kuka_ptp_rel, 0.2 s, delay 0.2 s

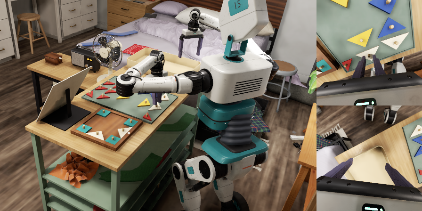R joints 107 11 -87 60 -79 104 -129, 544 -70 962, 0 0 -100, 0 100 0, 128. L joints 83 78 -75 136 -78 98 79, 278 289 831, -11 -4 -99, 35 -94 0, 27. Torso joints 229. Base. Camera -965 1003 1687, 74 -43 -52, -46 -89 8

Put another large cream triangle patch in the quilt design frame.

R: PTP_REL {A1 -0.01, A2 -0.05, A3 -0.01, A4 -0.07, A5 -0.01, A6 0.00, A7 -0.03}
L: PTP_REL {A1 -0.48, A2 -0.10, A3 -0.35, A4 -0.05, A5 -0.54, A6 -0.43, A7 -0.04}
L: GRIP(0.3)
